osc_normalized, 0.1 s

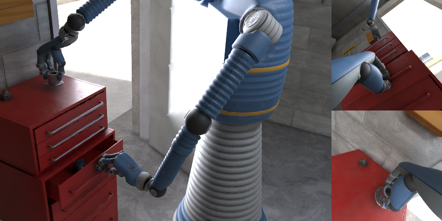R 927 -108 452, 1 0 -100, 86 -50 0, 48, tips 27 37 198, 37 110 199, 7 111 200, -22 106 194. L 677 126 42, 68 -53 -50, -39 32 -86, 0, tips 27 -63 197, 37 -89 199, 7 -90 199, -22 -92 193. Camera 650 1714 1173, -14 -88 -46, -99 15 3

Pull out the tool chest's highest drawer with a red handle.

[-0.113, 0.090, 0.028, 0.000, 0.000, 0.000, 0.56, 0.000, 0.000, 0.000, 0.000, 0.000, 0.000, 0.000, 0.000, 0.000, 0.000, 0.000, 0.000, -0.096, 0.074, 0.001, 0.000, 0.000, 0.000, 1.00, 0.000, 0.000, 0.000, 0.000, 0.000, 0.000, 0.000, 0.000, 0.000, 0.000, 0.000, 0.000]
